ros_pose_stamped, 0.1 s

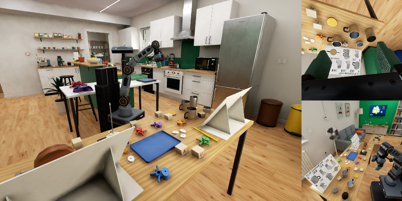R 406 135 1180, 29 4 -96, -13 99 0, 94. Base. Camera 980 -1065 1286, -47 82 -32, 87 50 0
pose: {position: {x: 0.4060, y: 0.1354, z: 1.1798}, orientation: {x: -0.066, y: 0.987, z: 0.012, w: 0.149}}
gripper: {position: 0.0940}
base: {forward: 0.0000, left: 0.0000, turn_left: 0.000}

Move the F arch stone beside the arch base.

pose: {position: {x: 0.4065, y: 0.1363, z: 1.1797}, orientation: {x: -0.066, y: 0.987, z: 0.012, w: 0.149}}
base: {forward: 0.0426, left: 0.0019, turn_left: 0.097}
